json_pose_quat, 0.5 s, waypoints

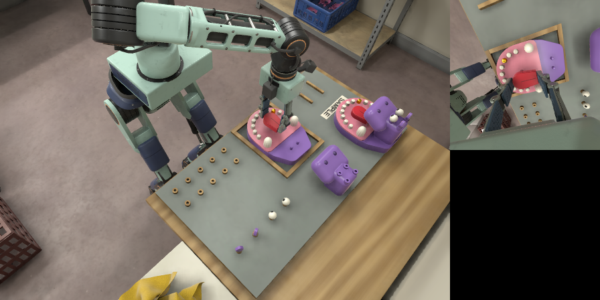R 424 95 102, 0 0 -100, 100 -5 0, 60. Base. Camera 741 -418 865, -38 38 -85, 70 71 0
{"arm": {"position": [0.424, 0.095, 0.102], "rotation": [0.002, 0.726, 0.688, -0.001], "gripper": 0.060}, "base": [0.000, 0.000, 0.000]}

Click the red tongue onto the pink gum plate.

{"arm": {"position": [0.417, 0.104, 0.087], "rotation": [-0.001, 0.716, 0.698, 0.000], "gripper": 0.050}}
